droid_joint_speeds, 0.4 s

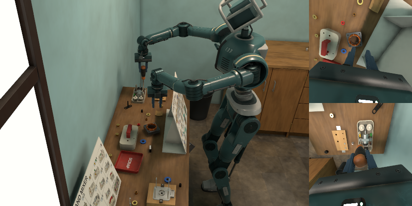R joints 81 45 -88 71 -95 86 115, 557 -322 210, -1 -2 -100, 100 3 -1, 31. L joints 83 19 -97 82 -95 80 -26, 497 56 183, 0 -1 -100, -100 -1 0, 30. Torso joints 477. Base. Camera 654 1619 1275, -8 -82 -56, -100 8 2

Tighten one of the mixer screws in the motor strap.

[0.01, -0.01, -0.01, -0.01, -0.01, -0.01, -2.21, 1.00, 0.00, 0.00, 0.00, 0.00, 0.00, 0.00, 0.00, 0.73, 0.000, 0.000, 0.000, 0.000]
